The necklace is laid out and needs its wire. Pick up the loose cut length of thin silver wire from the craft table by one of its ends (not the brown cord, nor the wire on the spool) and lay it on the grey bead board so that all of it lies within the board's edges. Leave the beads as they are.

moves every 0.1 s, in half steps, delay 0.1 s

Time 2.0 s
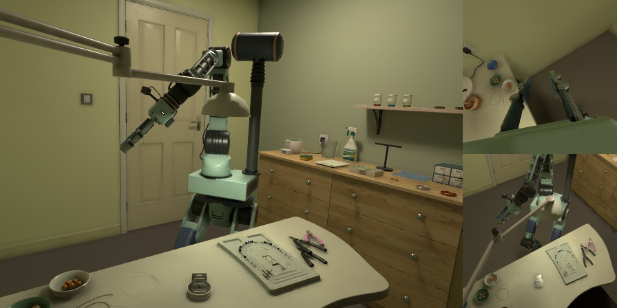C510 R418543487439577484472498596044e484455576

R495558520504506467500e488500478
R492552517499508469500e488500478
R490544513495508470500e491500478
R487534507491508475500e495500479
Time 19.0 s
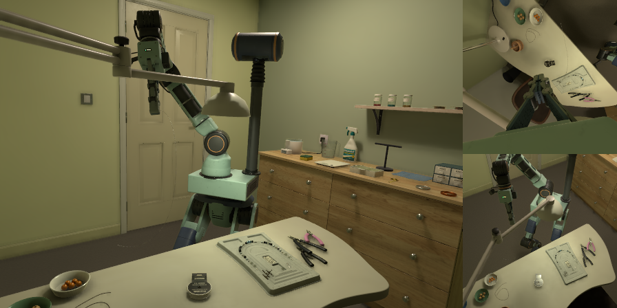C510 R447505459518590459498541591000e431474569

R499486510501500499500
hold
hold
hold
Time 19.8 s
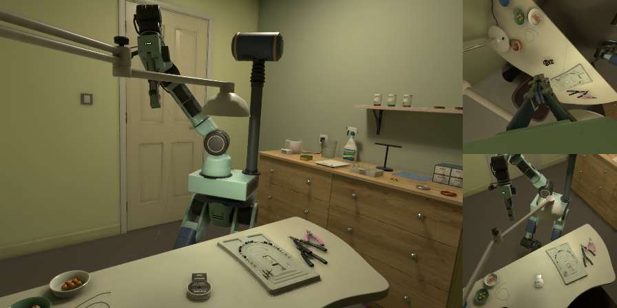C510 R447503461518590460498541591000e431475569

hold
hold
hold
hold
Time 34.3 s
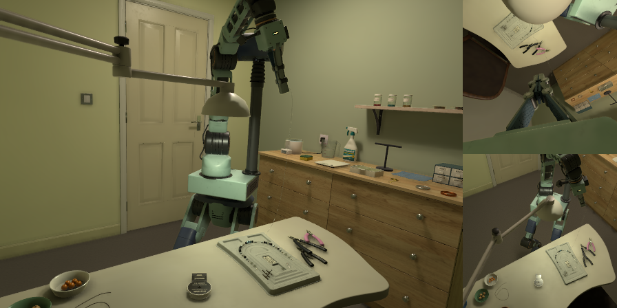C510 R539487480536593513480494598000e490459547

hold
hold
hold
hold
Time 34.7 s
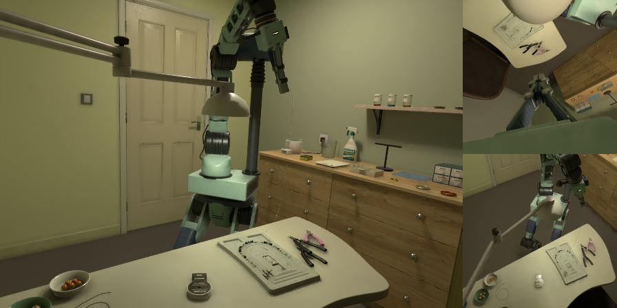C510 R539487480536593513480494598000e490459547

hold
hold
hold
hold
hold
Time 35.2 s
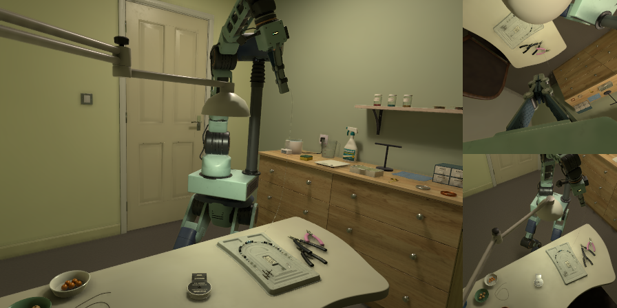C510 R539487480536593513480494598000e490459547

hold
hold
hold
R499500499
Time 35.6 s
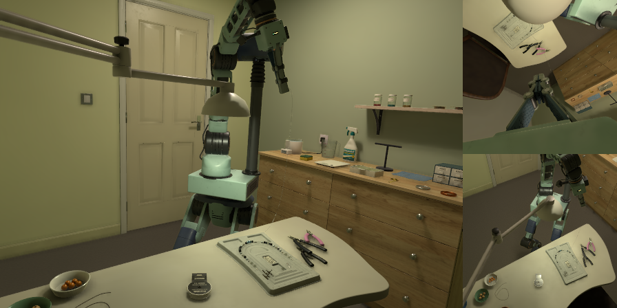C510 R539487480536593513480494598000e490459547

R501502490499500501500
R505504480497500503500
R510512460494500506500
R513520443492502509500
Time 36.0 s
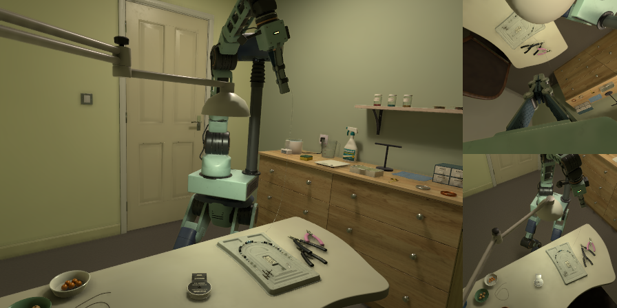C510 R540488477534593511480495598000e491460543

R513532429490502513500
R511542422486502517500
R505556422485500519500
R497564431485500522500
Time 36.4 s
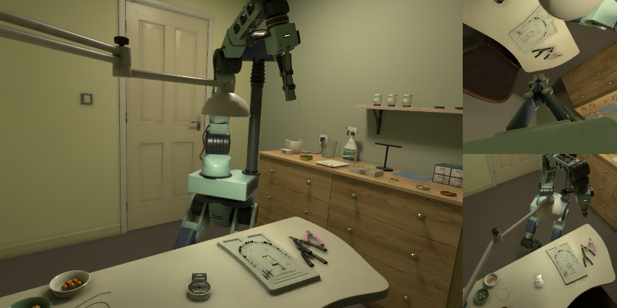C510 R542494463525597504481500598000e495464534

R487572441486502526500
R483578451488502527500
R477586464489500526500
R471588472489500526500
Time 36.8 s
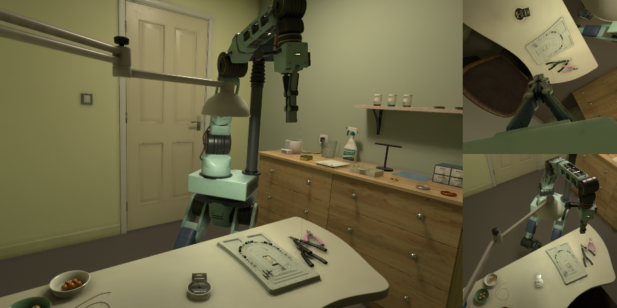C510 R540513448505600494481507598000e500467529

R470586482491500527500
R470588488492500526500
R469588492493500524500
R465590497495500523500
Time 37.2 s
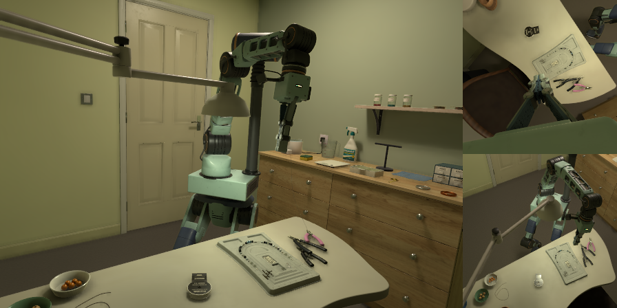C510 R533533444486598488479509597000e502467531

R469590498493500521500
R470592499495502520500
R476592502496502518500
R479592502495500517500
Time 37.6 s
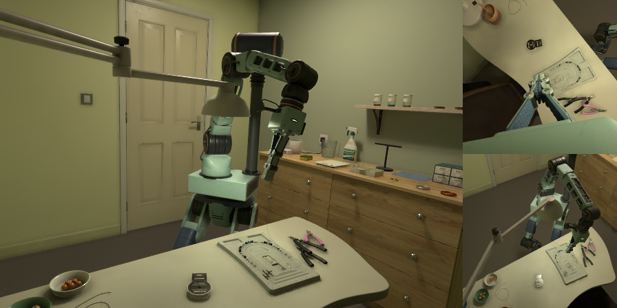C510 R527553444470594484478510597000e505468529

R482592505493500516500
R489594506495502514500
R495596509495502511500
R502592510495500509500
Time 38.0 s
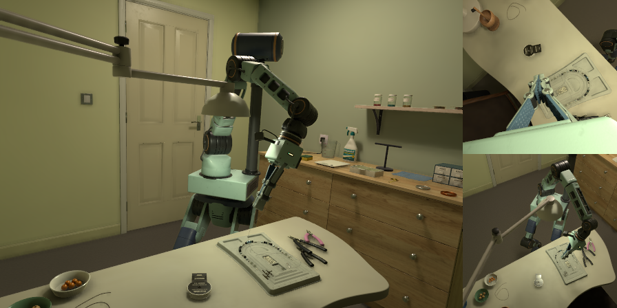C510 R523571445460590481478511597000e509471526

R510590515496500507500
R517590517496500504500e545530479
R523588516496500504500
R526578516496500502500
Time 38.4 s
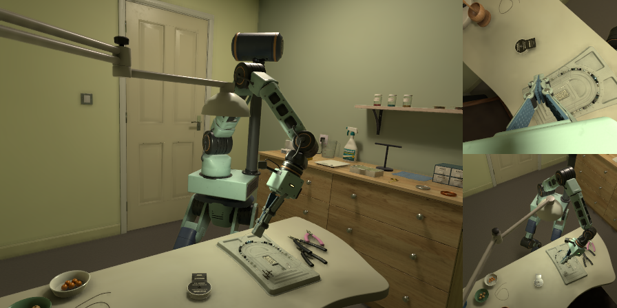C510 R525592448455586478478513597000e517478521

R522562515497500500500
R517542514497500500500
R516528510
R511520505
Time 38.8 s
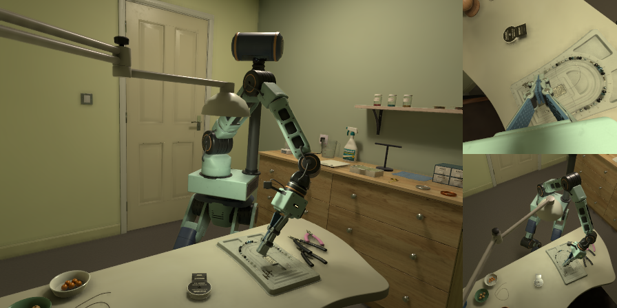C510 R530606451453585475478516596000e525485518

hold
hold
hold
R500500500
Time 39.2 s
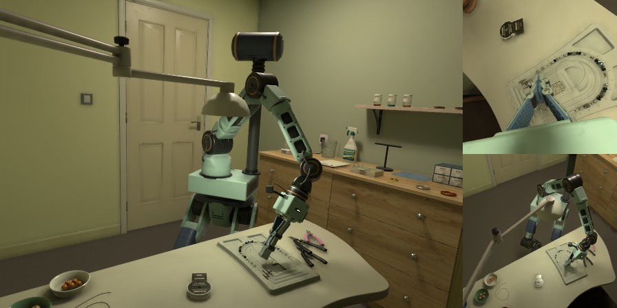C510 R531608452453585475477516596000e526485517

hold
hold
hold
R499490499
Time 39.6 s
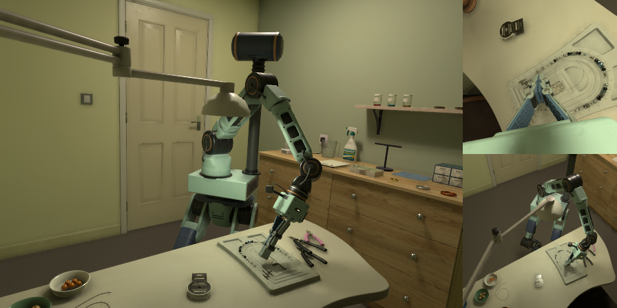C510 R531608452454585475478516596000e526485517

R496478496
R493456493501500499500
R490440490503500497500
R486424486504500498500
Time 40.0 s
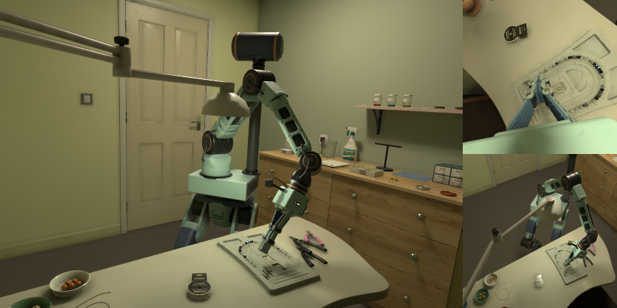C510 R530599450455586476478515596000e522481520

R483418483
R481416482504502498500
R481416482504502498500
R477416481
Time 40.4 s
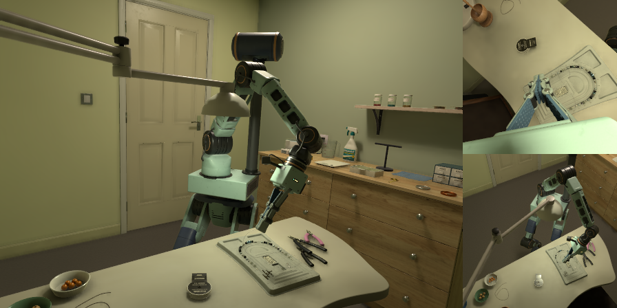C510 R526581446456587479478512597000e514474524

R476418482504502501500
R476420482
R473420479
R473418479503500503500
